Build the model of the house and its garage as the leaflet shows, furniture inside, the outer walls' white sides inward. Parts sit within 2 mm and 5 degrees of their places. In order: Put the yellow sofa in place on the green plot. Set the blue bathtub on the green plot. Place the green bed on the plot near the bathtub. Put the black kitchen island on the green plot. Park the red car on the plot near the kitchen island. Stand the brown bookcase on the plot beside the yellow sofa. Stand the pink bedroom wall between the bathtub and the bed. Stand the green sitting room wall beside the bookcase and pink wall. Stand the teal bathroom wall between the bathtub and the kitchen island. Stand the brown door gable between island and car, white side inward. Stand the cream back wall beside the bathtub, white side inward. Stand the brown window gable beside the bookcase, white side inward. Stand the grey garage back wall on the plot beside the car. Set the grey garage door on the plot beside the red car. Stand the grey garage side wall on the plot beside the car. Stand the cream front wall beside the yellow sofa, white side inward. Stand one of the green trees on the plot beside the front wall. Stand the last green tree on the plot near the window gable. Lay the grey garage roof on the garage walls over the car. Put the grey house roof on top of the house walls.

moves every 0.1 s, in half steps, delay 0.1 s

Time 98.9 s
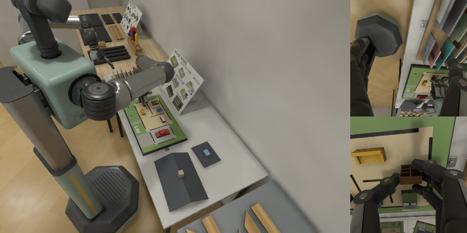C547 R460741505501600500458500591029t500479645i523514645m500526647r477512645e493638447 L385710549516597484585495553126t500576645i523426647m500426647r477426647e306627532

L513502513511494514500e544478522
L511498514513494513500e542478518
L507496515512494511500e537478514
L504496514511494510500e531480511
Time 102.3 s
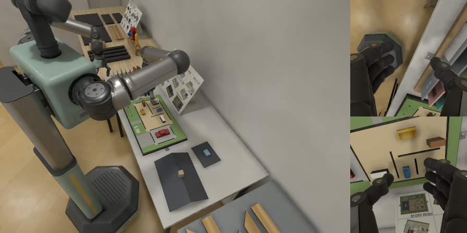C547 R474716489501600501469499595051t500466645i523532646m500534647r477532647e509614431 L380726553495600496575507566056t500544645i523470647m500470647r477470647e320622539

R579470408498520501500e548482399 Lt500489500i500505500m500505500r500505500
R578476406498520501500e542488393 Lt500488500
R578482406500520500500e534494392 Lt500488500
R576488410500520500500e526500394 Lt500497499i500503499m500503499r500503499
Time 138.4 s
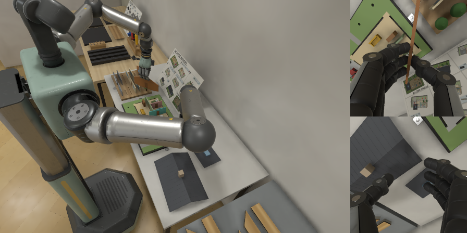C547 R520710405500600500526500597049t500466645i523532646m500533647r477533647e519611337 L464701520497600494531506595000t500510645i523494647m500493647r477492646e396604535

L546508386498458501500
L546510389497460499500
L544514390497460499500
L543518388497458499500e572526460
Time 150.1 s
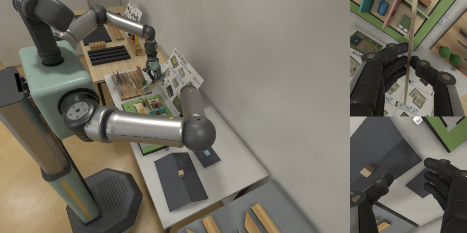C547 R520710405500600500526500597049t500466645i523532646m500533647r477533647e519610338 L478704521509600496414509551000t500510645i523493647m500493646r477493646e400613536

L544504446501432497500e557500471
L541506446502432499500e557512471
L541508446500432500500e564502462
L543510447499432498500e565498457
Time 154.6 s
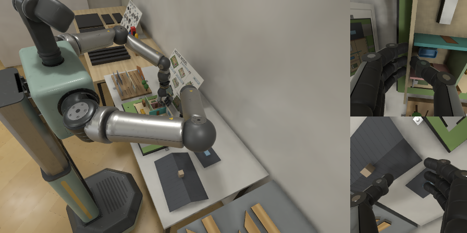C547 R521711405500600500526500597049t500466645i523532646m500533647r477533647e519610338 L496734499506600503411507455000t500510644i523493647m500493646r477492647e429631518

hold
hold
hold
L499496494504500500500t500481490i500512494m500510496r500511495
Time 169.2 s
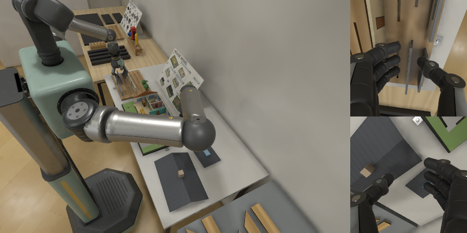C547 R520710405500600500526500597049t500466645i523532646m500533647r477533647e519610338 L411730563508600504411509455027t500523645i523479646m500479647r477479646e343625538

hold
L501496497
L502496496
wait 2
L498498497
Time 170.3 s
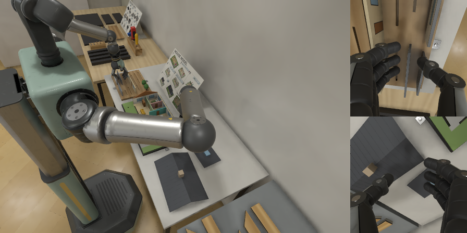C547 R520710402500600499526501597049t500466645i523532646m500533647r477533647e519610335 L412731559508600503411509455027t500523645i523479646m500479647r477479646e343625535

B474463498
B478469498
B488483499
hold
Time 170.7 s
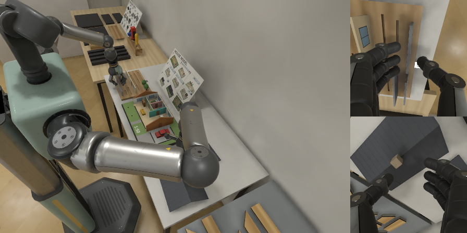C547 R520710379500600501527499596049t500466645i523532646m500533647r477533647e518610315 L412728538508600505411510456027t500523645i523479646m500479647r477479646e344625517

hold
hold
hold
hold
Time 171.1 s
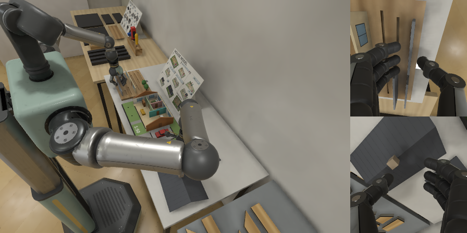C547 R520711384500600499526501596049t500466645i523532646m500533647r477533647e518610315 L412731542508600503411509456027t500523645i523479646m500479647r477479646e344625516

hold
hold
hold
hold
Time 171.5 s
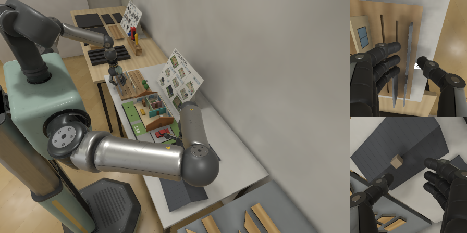C547 R520710381500600500527500596049t500466645i523532646m500533647r477533647e518610314 L412730540508600504411509456027t500523645i523479646m500479647r477479646e344625516

hold
L498508501t500497500i500503500m500504500r500503500
L498518504t500496500i500505500m500505500r500505500
L499526503t500496500m500505500
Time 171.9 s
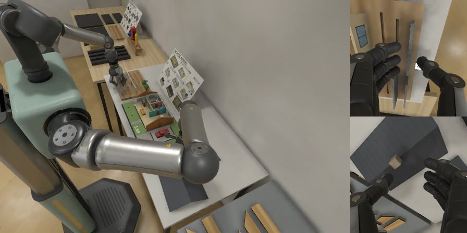C547 R520710382500600500527500596049t500466645i523532646m500533647r477533647e518610315 L412732541508600503411509456024t500522645i523480646m500480647r477480646e344625516

L501530502t500496500i500505500m500505500r500505500
L500526500t500496500i500505500m500505500r500505500
L499516498t500496500i500505500m500505500r500505500
L498506497t500496500i500505500m500505500r500505500
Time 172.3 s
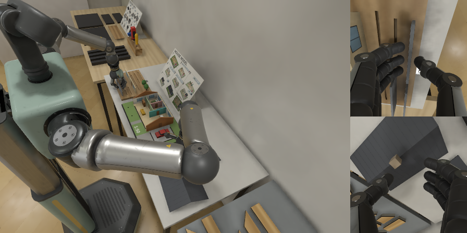C547 R520710382500600500527500596049t500466645i523532646m500533647r477533647e518610314 L412738542508600503411509456014t500518645i523486647m500486647r477486647e347627517

L498500497t500496500i500505500m500505500r500505500
Lt500496500i500505500m500505500r500505500
Lt500496500i500505500m500505500r500505500
Lt500496500i500505500m500505500r500505500
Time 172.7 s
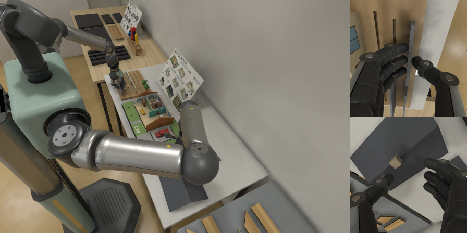C547 R520710382500600500527500596049t500466645i523532646m500533647r477533647e518610314 L412738542508600504411509456004t500513645i523491647m500492647r477491647e347627517

L499494498t500499500i500501500m500501500r500501500
L499476498t500492497i500503498m500504498r500503498
L500454496500504500500t500485492i500507496m500508496r500507496
L513438483500516500500t500480489i500510495m500511494r500510495
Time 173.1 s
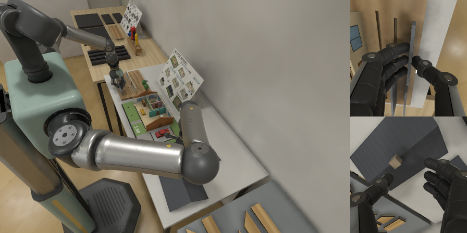C547 R520710382500600500527500596049t500466645i523532646m500533647r477533647e518610314 L412737542508600504411509456002t500513645i523493647m500493647r477493647e346627517

L532434468500530500500m500510495
L552438451500546500500i500510496m500511495r500510496
L566448435498560501500t500482491e545476512
L573454428498568501500
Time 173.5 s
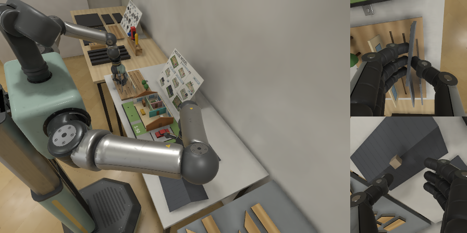C547 R520710382500600500527500596049t500466645i523532646m500533647r477533647e518610314 L421722533509600501402510483000t500511644i523494646m500494646r477494646e346624517

L571462429498568501500
L570468430497568499500
L570470430497568499500
L571472429500568500500e588474501
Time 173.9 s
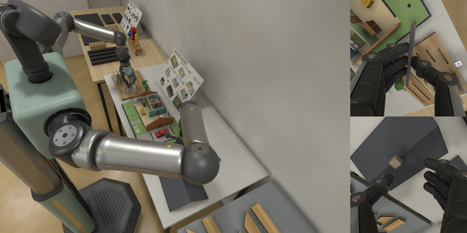C547 R520710382500600500527500596049t500466645i523532646m500533647r477533647e518610314 L437714518508600496407509534000t500511644i523494646m500494646r477494646e360619519

L574474430500568500500e597474496
L572476431498566501500e593474491
L573480428498568501500
L571480432498566501500
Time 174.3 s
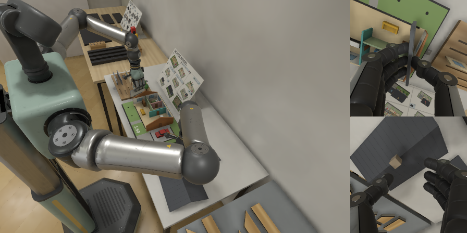C547 R520711382500600500527500596049t500466645i523532646m500533647r477533647e518610314 L453709503504600492436508577000t500511644i523494646m500494646r477494646e379613519

L572480431497566499500
L570484430498568501500
L570486430500568500500e602476452
L572484431500568500500e603474442
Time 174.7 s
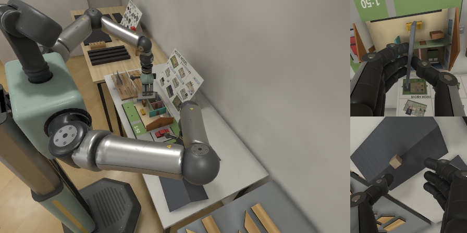C547 R520710382500600500527500596049t500466645i523532646m500533647r477533647e518611314 L468706490499600491477509597000t500511644i523494646m500494646r477494646e401610513

L572486431500566500500
L573488428500568500500
L571490429500568500500
L574492430500568500500
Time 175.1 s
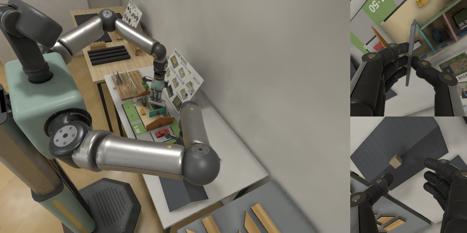C547 R520711382500600500527500596049t500466645i523532646m500533647r477533647e518610314 L486703473493600493534509594000t500511644i523494646m500494646r477494646e422605499

L572496431501568502500
L570500430501566502500
L565502434500564500500
L553512445501554497500
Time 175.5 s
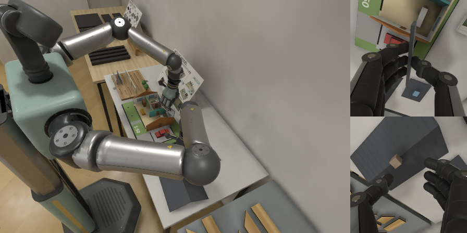C547 R520711382500600500527500596049t500466645i523532646m500533647r477533647e518610314 L501702460489599498571509570000t500511644i523494646m500494646r477494646e441604478

L538524462501538497500
L517546482500520500500
L504570495
L497594499
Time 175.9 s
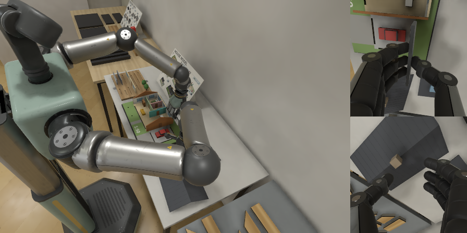C547 R520710382500600500527500596049t500466645i523532646m500533647r477533647e518610314 L511711450489599501589509544000t500511644i523494646m500494646r477494646e450608463

L496602500
L494588499e508580486
L496560500501500497500e502564492
L496532500e503538493
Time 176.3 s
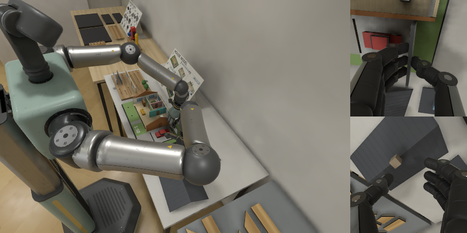C547 R520711382500600500527500596049t500466645i523532646m500533647r477533647e518610314 L511731450489599501589509545000t500511644i523494646m500494646r477494646e452624461

L496510500
L496500500
hold
hold
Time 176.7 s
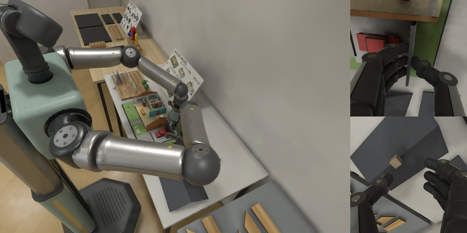C547 R520711382500600500527500596049t500466645i523532646m500533647r477533647e518610314 L511734451490599501589509545000t500511644i523494646m500494646r477494646e452628461

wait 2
L494498501
L492498503
hold
Li500511495
hold
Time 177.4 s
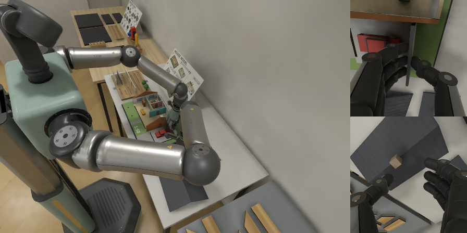C547 R520711382500600500527500596049t500466645i523532646m500533647r477533647e518610314 L510734451490599501589509545000t500511644i523494646m500494646r477494646e452628461

hold
L496498500499500503500
hold
L496500500499500503500
L496504500
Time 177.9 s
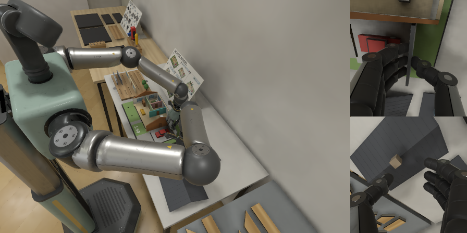C547 R520711382500600500527500596049t500466645i523532646m500533647r477533647e518610314 L510734451488599501589510545000t500511644i523494646m500494646r477494646e452628460

L496508500
L495510503
L496506500
L498500497
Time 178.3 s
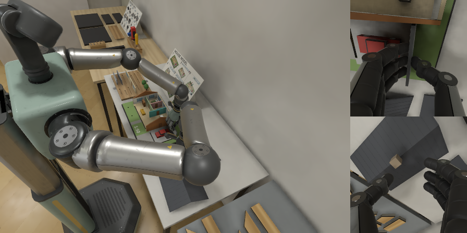C547 R520711382500600500527500596049t500466645i523532646m500533647r477533647e518610314 L510735451487599501589511545000t500511644i523494646m500494646r477494646e452630459

hold
L496500500496500498500
L495504503493500497500
L493504507491500496500
